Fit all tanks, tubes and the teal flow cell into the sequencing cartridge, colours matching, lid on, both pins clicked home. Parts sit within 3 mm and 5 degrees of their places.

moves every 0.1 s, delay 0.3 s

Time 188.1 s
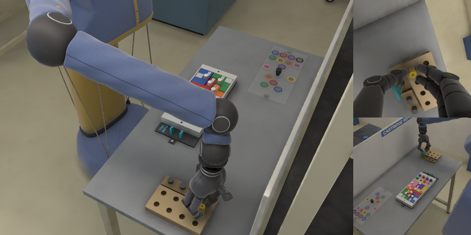C548 R518749386494600496418493443016t500480677i515519678m485519678e426624425

Ri500495500m500501500
Ri500495500
Ri500495500
Rt500502499i500499499m500498499
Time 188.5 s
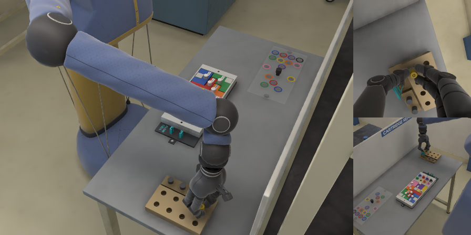C548 R518749386494600496418493443009t500483677i515513678m485516679e426624425

Rt500506498i500498499m500495499
Rt500509497i500496498m500493498
Rt500509497i500494498m500493498
R500496501t500508497m500492498
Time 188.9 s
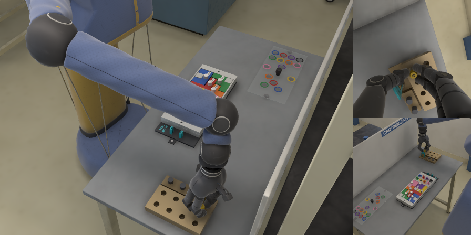C548 R518749386494600496418493443008t500483677i515510678m485518678e426624425

R500486501i500495498m500492497
R500475502i500497498m500491497
R500468502
R499465502
